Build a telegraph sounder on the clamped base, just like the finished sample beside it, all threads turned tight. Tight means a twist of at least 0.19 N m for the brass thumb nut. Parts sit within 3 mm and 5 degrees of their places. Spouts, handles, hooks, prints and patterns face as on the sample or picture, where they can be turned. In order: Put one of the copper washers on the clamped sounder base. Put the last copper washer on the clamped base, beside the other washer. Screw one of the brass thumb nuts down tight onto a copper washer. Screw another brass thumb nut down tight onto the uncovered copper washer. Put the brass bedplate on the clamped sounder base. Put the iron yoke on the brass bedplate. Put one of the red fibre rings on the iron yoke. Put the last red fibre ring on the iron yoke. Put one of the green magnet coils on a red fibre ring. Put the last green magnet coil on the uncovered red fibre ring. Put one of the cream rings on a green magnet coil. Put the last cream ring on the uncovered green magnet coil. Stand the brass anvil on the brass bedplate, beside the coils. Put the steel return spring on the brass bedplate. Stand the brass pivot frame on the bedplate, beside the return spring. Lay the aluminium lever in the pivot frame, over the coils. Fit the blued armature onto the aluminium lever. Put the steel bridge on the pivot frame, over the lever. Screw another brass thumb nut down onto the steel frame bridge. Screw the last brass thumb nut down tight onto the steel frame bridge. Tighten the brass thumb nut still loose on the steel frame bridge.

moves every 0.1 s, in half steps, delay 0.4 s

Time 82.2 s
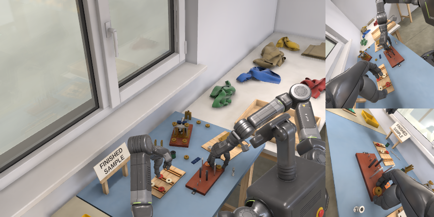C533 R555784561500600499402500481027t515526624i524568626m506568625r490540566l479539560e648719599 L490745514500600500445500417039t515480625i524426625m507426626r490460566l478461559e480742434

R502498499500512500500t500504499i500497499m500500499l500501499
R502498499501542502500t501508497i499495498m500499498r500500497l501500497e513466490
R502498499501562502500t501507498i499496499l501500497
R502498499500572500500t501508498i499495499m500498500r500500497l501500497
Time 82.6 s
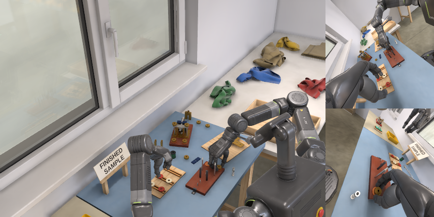C533 R555784561500600499417500445021t515529625i524565626m506565626r490540566l479539560e647729602 L490745514500600500445500417039t515480625i524426625m507426626r490460566l478461559e480742434

R502498499500574500500t501511497i499493498m500496499r500500497l501500497e487438478
R502498499500578500500t502512497i499492498
R502498499500578500500t502511497i499493498r500500497l500500498
R500498500500586500500l500500498
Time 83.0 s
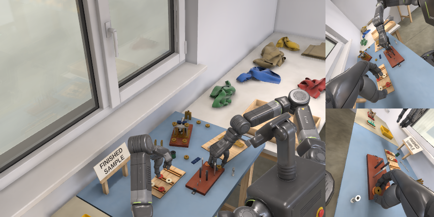C533 R555784561500600499403499474019t515530624i524564626m506564624r490540563l479539557e648721599 L491745514500600500445500417039t515480625i524426625m507426626r490460566l478461559e480742434

R500498500500600500500r499500497l500501498e411458471
R500496500500610500500
R500496500500614500500e387454446
R501498502500618500500r500501499l500501499
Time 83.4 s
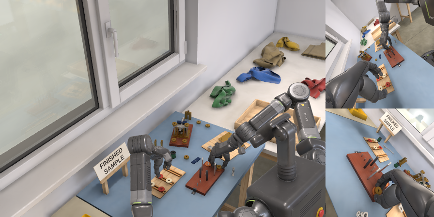C533 R555784561500600499404500529018t514531624i524563626m506564624r491540560l479539554e640712596 L490745514500600500445500417039t515480625i524426625m507426626r490460566l478461559e480742434

R501496502502618499500t503511498i499495499m500498500
R503496501502600499500t502506499i499498500m500499500e420492455
R503498501500570500500t500501500i500501500m500501500r500499501l500499501
R503498501500540500500t500500499i500501500
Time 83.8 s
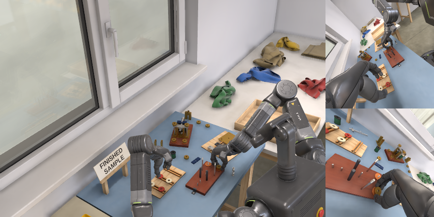C533 R555784560499600499452500588018t514530624i524562625m506563624r490540558l479540552e618703586 L490745514500600500445500417039t515480625i524426625m507426626r490460566l478461559e480742434

Rt501499500i500502500m500502500
Rt501499500i500503500m500503500
Rt501499500i500503500
Rm500501500
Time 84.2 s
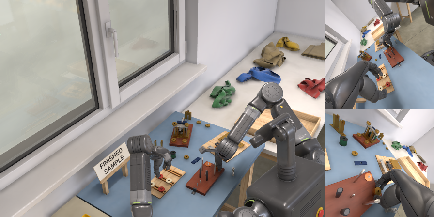C533 R554784561499600501512499599020t513528625i524563626m506564625r490540558l478540552e607703579 L490745514500600500445500417039t515480625i524426625m507426626r490460566l478461559e480742434

hold
hold
hold
R503498501500486500500i500501500r500500502l501500502
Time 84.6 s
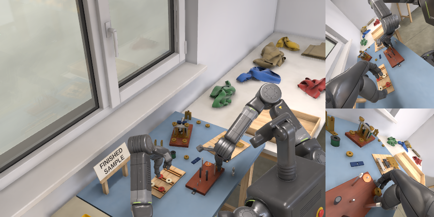C533 R554784561500600501516499599025t514526624i524566626m506566624r490540558l478540553e606703579 L490745514500600500445500417039t515480625i524426625m507426626r490460566l478461559e480742434

R503498501500472500500t501500500m500501501l501499503
R504498500500466500500i500501500r500501504l501499504
R504498500500462500500m500501500r500501504l500500503
R502500499498438501500l500500503e547500524
R503500501498412501500r500500502
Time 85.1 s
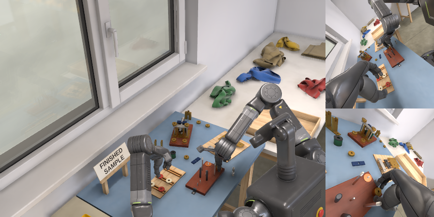C533 R554784561500600501506499600026t514526624i524567626m506567625r490540560l479539554e608703580 L490745514500600500445500417039t515480625i524426625m507426626r490460566l478461559e480742434

R503498501500398500500t500499500r500500502l500500502
R503496501500394500500e602532551
R504498500500394500500r500500501
R503498498498396501500r500500501e600540536
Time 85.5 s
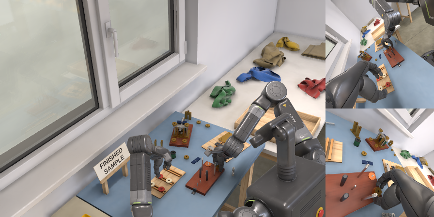C533 R554784561500600500463500593027t515526624i524568626m506567625r490540564l479539558e618703586 L490745514500600500445500417039t515480625i524426625m507426626r490460566l478461559e480742434

R502500499498408501500e581528522
R501498502499418503500
R501498502500424500500
R501498502500428500500
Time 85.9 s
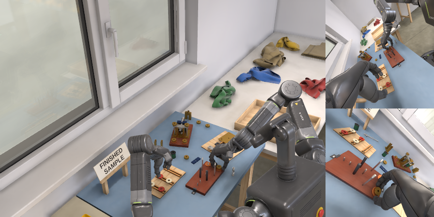C533 R555784560500600500409501542027t515525624i524568626m506568625r490540566l478539559e638711595 L491745514500600500445500417039t515480625i524426625m507426626r490460566l478461559e480742434

R502498499498428501500e513558522
R502498499498432501500t500504500i500495500m500497501e503578528
R503498501500448500500t500505500i500494500m500496501
R503498501501466502500t500505500i500494500m500495500
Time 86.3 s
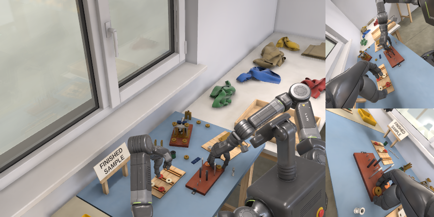C533 R554784561500600500401500486027t515525624i524568626m506568625r490540566l478539559e647716598 L490745514500600500445500417039t515480625i524426625m507426626r490460566l478461559e480742434

R503498498501482502500t500505500i500498500m500494500
Rt500500499m500494500
R502500499500502500500t501509498i499493498m500496498r500500499
R503500501t502520494i498488496m500492495r500500497l501501498
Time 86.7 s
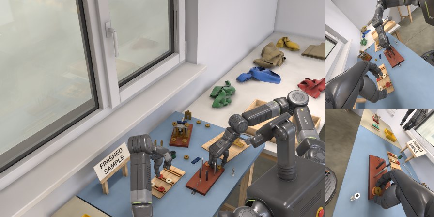C533 R554784561500600499413500450020t515529625i524564626m506564626r490540566l478539559e647728601 L490745514500600500445500417039t515480625i524426625m507426626r490460566l478461559e480742434

R504500500500504500500t503528490i497485495m499489494
R504498500500508500500t502523492i498488496m499491496r500500497l501500497
R502498499500516500500r500500497l500500498
R502498499500530500500t503521493m500490496r500500497l500500498
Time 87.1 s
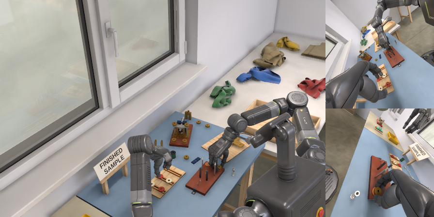C533 R554784561500600499414499449017t515530624i524562626m506562625r490540564l479540558e647728602 L490745514500600500445500417039t515480625i524426625m507426626r490460566l478461559e480742434

R502498499502550499500r500500497l500500498
R503498501502566499500
R503498501500576500500t505521493m500489495r500501497l500501498
R503498501500580500500e472474491
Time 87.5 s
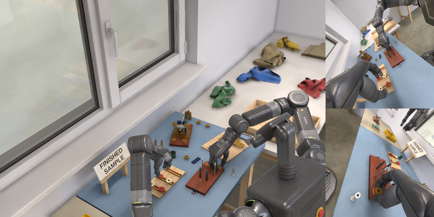C533 R555784561500600499408499460016t514531624i525561626m506562625r490540561l479540556e648726601 L491745514500600500445500417039t515480625i524426625m507426626r490460566l478461559e480742434

R502498499500584500500t505523492i497487496l500501498
R502498499501590502500t504524491i497486495m499488495r499501498l500501498
R503498501501582502500
R501498502501558502500t505526490m499487494r500501499e445472482
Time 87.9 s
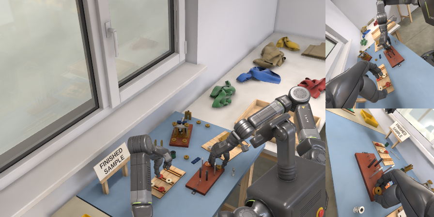C533 R555784561500600500400500510016t514531624i525562626m506562625r490541558l479541553e646719599 L490745514500600500445500417039t515480625i524426625m507426626r490460566l478461559e480742434

R501498502500536500500t507527489i496485494r500501499
R501496502500528500500t508530487i496484494m500486493
R501496502500526500500
R501496502500524500500t509530488
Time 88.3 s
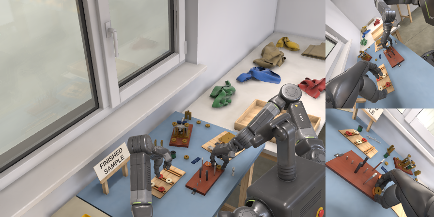C533 R555784560499600500420499560015t512531624i525561626m506562625r490542556l478542551e633714596 L490745514500600500445500417039t515480625i524426625m507426626r490460566l478461559e480742434

R501496502500524500500
R501496502498524501500
R503496501498524501500t511530487
R503498501500524500500
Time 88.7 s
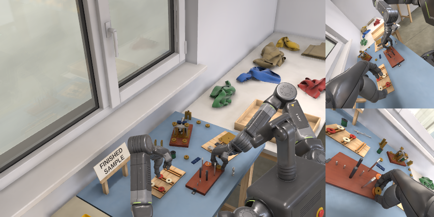C533 R555784560499600501432499574015t511531624i526560625m506561625r490543556l478542551e627711594 L490745514500600500445500417039t515480625i524426625m507426626r490460566l478461559e480742434

R501498502500524500500
R501496502500524500500
R501496502499524498500t513531487e479490489
R501496502499526498500
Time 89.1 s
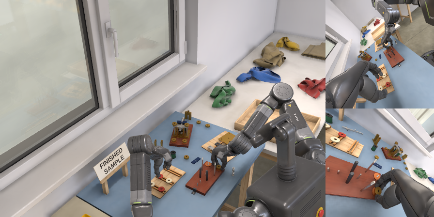C533 R555784560499600501447499585015t511531624i526560625m506561625r490543556l478542551e623710592 L490745514500600500445500417039t515480625i524426625m507426626r490460566l478461559e480742434

R503496501500526500500t514531487i495484493
R500498500498524501500
R500498500498524501500
R500496500500524500500
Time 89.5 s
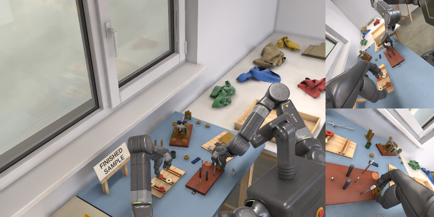C533 R555784561500600501460500592015t511531624i526560626m507561624r490543556l478542551e618709589 L491745514500600500445500417039t515480625i524426625m507426626r490460566l478461559e480742434

R500496500500520500500t516531486i496483493
R500498500498512501500
hold
hold
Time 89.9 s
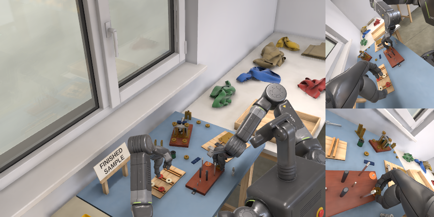C533 R555784561500600501476499597015t510531624i525561625m507560624r490543556l478542551e614708587 L491745514500600500445500417039t515480625i524426625m507426626r490460566l478461559e480742434

Rt510518495i498490497m499493498
R500496500500500500500t501502500i500499500m500499500
Rt499500500i500501500m500501500
R502498499498498501500t500499500i500502500
R502498499t501499499i500502499m500502499
R502498499500496500500t502498500i500503500m500502500
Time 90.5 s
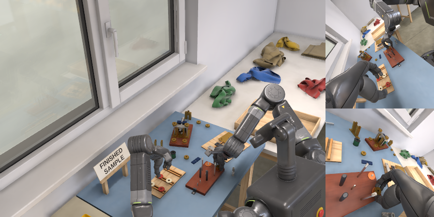C533 R555784561499600501481499598016t511530624i525561626m506561625r490543556l478542551e613708587 L490745514500600500445500417039t515480625i524426625m507426626r490460566l478461559e480742434

R502498499500484500500t503496500i499505500m500506500r500498502l500499502
R503498501500472500500t504497500r500498506l500499503e524498509
R504498500500468500500t503499500m500503500r500499505l501497504
R504498500500464500500t502501500r500500503l501499505
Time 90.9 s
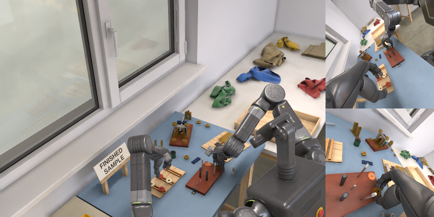C533 R554784561499600500479499598022t510527624i525564625m506563624r490543556l478542551e613709587 L490745514500600500445500417039t515480625i524426625m507426626r490460566l478461559e480742434

R503500501499444498500r500500502
R503500501500424500500t501503500i500497500m500498500r500500505l500500504e576522534
R504498500500434500500t501504500i500495500m500496500
R504496500498458501500t501504500i500495500r500500503
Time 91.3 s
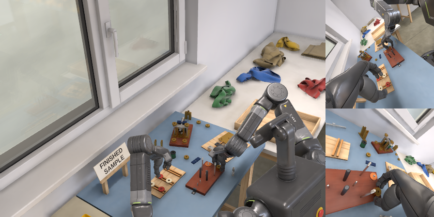C533 R555784561499600501461499592029t513525624i524568625m506568625r490541561l479539555e619709590 L490745514500600500445500417039t515480625i524426625m507426626r490460566l478461559e480742434

R502498499498480501500t501504500i500495500m500496500
Rt500499500i500499500m500496501
R502498499500502500500m500496501
R502498499500504500500t500501500i500498499m500501500
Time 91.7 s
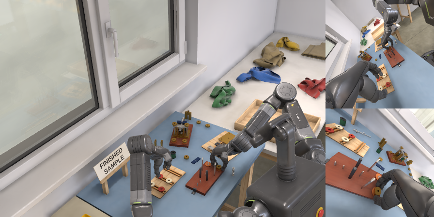C533 R555784561500600500425500566022t515528624i524564626m506565625r490540566l478539560e631713595 L491745514500600500445500417039t515480625i524426625m507426626r490460566l478461559e480742434

R502498499500504500500t501513497i499492498m500496497r500500499l500500499
R502498499500506500500t502522493i498488496m499491495r500500497l501500497
R502498499501514502500t502522493i498488496m499490496
R502498499501520502500r500500497l501501497
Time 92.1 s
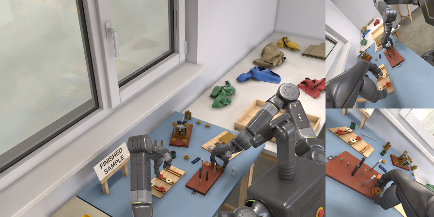C533 R555784561500600500422500563021t515527624i524563626m506562626r490540566l478539560e632713595 L490745514500600500445500417039t515480625i524426625m507426626r490460566l478461559e480742434

R503498501500522500500r500500497l501500497
R503498501500524500500t504522493i498488496r500500497l500500498
R503498501500524500500t505522492r500500497l500500498
R503498501500524500500t506524492i497488496m500489496r500500497l500500498
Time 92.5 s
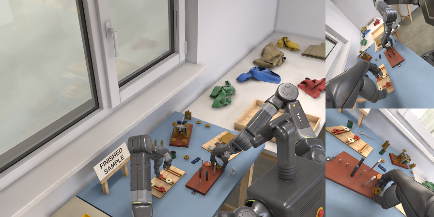C533 R555784561499600500427499568016t514530624i524561625m506561624r490540563l479539557e629712594 L491745514500600500445500417039t515480625i524426625m507426626r490460566l478461559e480742434

R503498501500524500500t507527490i497487496m500488495l500501498e477488488
R503498501500524500500t508529488i496486494m499486493r500501498l500501498
R503498501500524500500
R504498502500524500500t510529488i497486494l500501499
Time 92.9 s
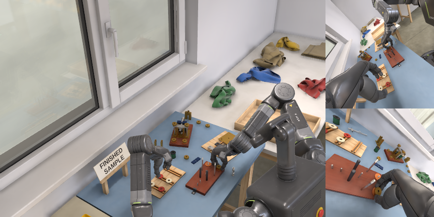C533 R554784560499600500439500579016t512530624i525560625m506561625r490540560l479539554e624711593 L490745514500600500445500417039t515480625i524426625m507426626r490460566l478461559e480742434

R505498501500524500500r499501499
R505496501500524500500
R504496502500524500500t513529488i496485494m501487494r500501499l500501499
R504498502502524499500
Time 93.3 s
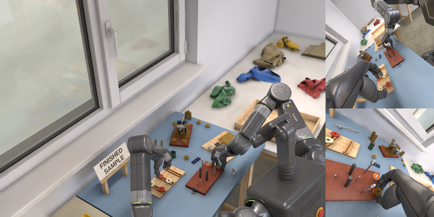C533 R554784560499600500453500588015t509531623i524560625m505561625r490541557l479540552e620710590 L490745514500600500445500417039t515480625i524426625m507426626r490460566l478461559e480742434

R503496501500526500500
R502496499500524500500t515529488m499488495r499501500
R502498499500514500500e487494489
hold
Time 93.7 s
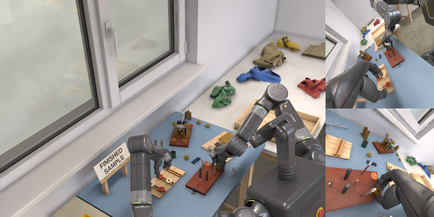C533 R554784561499600500469500595014t509531623i525560625m506561624r490542556l478542551e615709588 L490745514500600500445500417039t515480625i524426625m507426626r490460566l478461559e480742434

R500496500500502500500
Rt517529488i496483494
hold
Rt513523492i497487495m499491496
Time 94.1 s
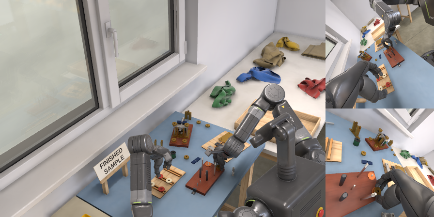C533 R555784561500600500481499598014t509531623i524560625m506560624r490543556l478542551e613708587 L490745514500600500445500417039t515480625i524426625m507426626r490460566l478461559e480742434

Rt505508498i500495498m500497499
R502498499t500499500i501500500m500501500
R502498499500500500500i500501500m500501500
R502498499500498500500t501499500i500502500m500502500
R502498499500496500500t502498500i500502500m500502500
Rt503495500i500506500m500505500r500499501l500499501
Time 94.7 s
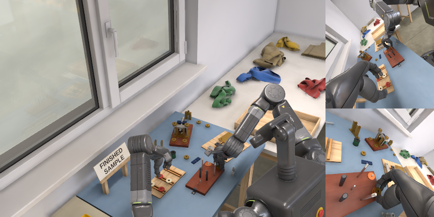C533 R555784561500600501481499598016t508530623i524561625m506560625r489543556l478542551e613708586 L490745514500600500445500417039t515480625i524426625m507426626r490460566l478461559e480742434

R503498501498496501500t505494501i500506500m500506500r500498504
R503498501498496501500t505497501r500499503l501498505
Ri499502500r500499507l501499503
Rt502501500l501499505
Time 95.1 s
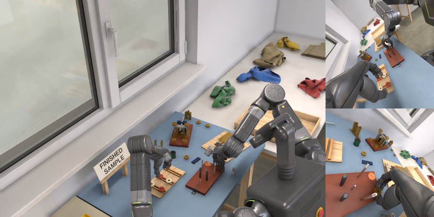C533 R554784561500600501479499598021t508527623i524563626m506563625r489543556l478542551e613708587 L490745514500600500445500417039t515480625i524426625m507426626r490460566l478461559e480742434

Rr500499505l500499504
Rr500500502l500499504
Rr500500501
Rt501500500l501500501
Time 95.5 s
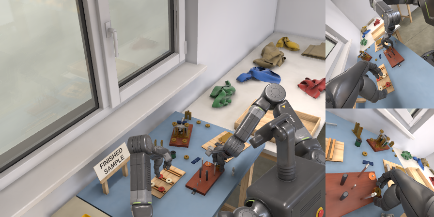C533 R554784561499600500477500597031t514523624i524569626m506569625r490541562l478540555e614708587 L490745514500600500445500417039t515480625i524426625m507426626r490460566l478461559e480742434

Rt501499500i500502500m500502500
R502490499
R502480499
R501464502500498500500
R496456505500494500500
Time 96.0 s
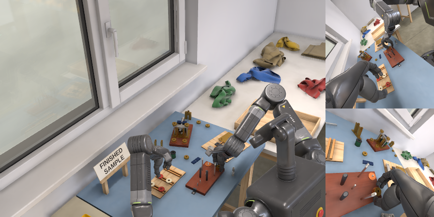C533 R554784561500600500478500597031t515524624i523570626m506569625r490540566l479539559e614708587 L490745514500600500445500417039t515480625i524426625m507426626r490460566l478461559e480742434

R481464516500484500500
R464480526500472500500
R455494534500466500500e514514515
R453504535501464502500e512518516
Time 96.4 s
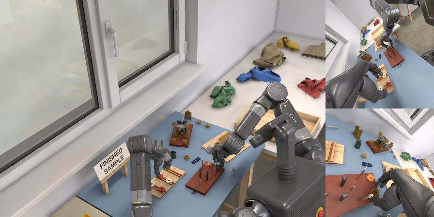C533 R554778561500600500476500597033t515523624i523571626m506571625r490540566l479539559e616706587 L490745514500600500445500417039t515480625i524426625m507426626r490460566l478461559e480742434

R452508533501462502500
R453512535500462500500
R451508536501464502500
R451510536501464502500
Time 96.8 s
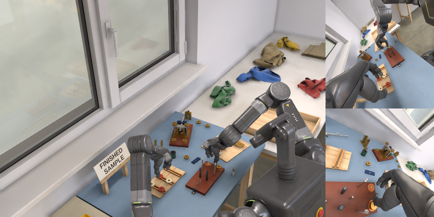C533 R545776567500600500455500589033t515523624i523571626m506571625r490540566l479539559e619708590 L490745514500600500445500417039t515480625i524426625m507426626r490460566l478461559e480742434

R452508533499462503500
R452508533498462501500e500526512
R454508532500464500500e492522507
R456508531501466502500e488522507
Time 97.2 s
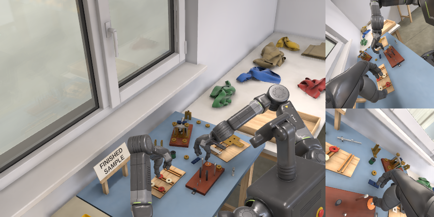C533 R534778575500600500432500574033t515523624i523571626m506571625r490540566l479539559e620715593 L490745514500600500445500417039t515480625i524426625m507426626r490460566l478461559e480742434

R462506527501470502500
R471504522501476502500
R480504514501484502500
R489502509499490503500
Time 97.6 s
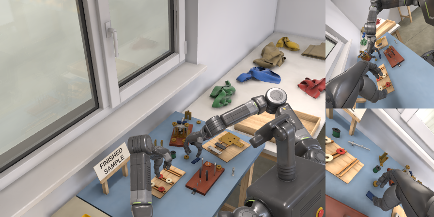C533 R524781581500600500416500553033t515523624i523571626m506571625r490540566l479539559e619720595 L490745514500600500445500417039t515480625i524426625m507426626r490460566l478461559e480742434

R496498505
hold
R504496500500500500500
R504498500
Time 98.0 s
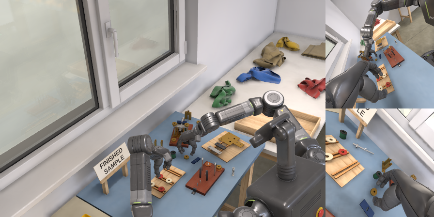C533 R518782585500600500409500542033t515523624i523571626m506571625r490540566l479539559e617723596 L490745514500600500445500417039t515480625i524426625m507426626r490460566l478461559e480742434

hold
hold
R502498499
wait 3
R503506498
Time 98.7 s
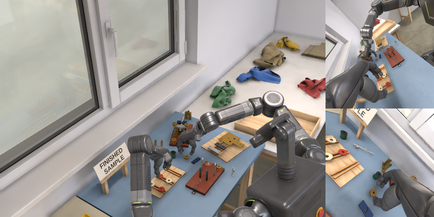C533 R518782585500600500409500541033t515523624i523571626m506571625r490540566l479539559e617724596 L490745514500600500445500417039t515480625i524426625m507426626r490460566l478461559e480742434

R503514498
R503524498
R502528499
R503526501500498500500
R503518501
R504508500500500500500
